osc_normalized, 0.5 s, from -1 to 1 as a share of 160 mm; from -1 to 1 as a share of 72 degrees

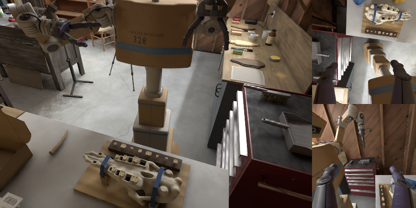R 347 -194 582, -3 100 -7, 98 2 -20, 126, tips 0 -74 146, 0 74 147. L 342 227 575, 0 0 -100, 0 -100 0, 126, tips 0 75 146, 0 -74 147. Base. Camera 1002 140 806, -78 -10 -62, -15 99 3

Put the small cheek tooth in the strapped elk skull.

[0.003, 0.004, 0.000, 0.000, 0.000, 0.000, -1.00, 0.000, 0.000, 0.000, 0.000, 0.000, 0.000, 0.003, 0.004, 0.000, 0.000, 0.000, 0.000, -1.00, 0.000, 0.000, 0.000, 0.000, 0.000, 0.000, 0.555, 0.574, 0.000]
